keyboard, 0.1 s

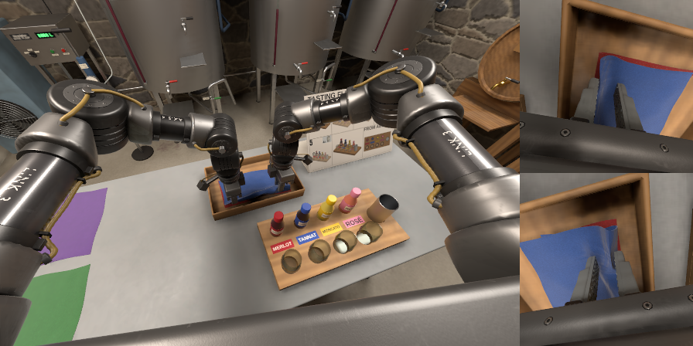R 72 583 420, 0 100 0, 31 0 -95, 22. L -94 584 367, 0 100 0, -31 0 95, 22. Base. Camera 619, 0 77 63, 100 0 0

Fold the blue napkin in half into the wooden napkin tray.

R> d1 s1 L> d1 s1
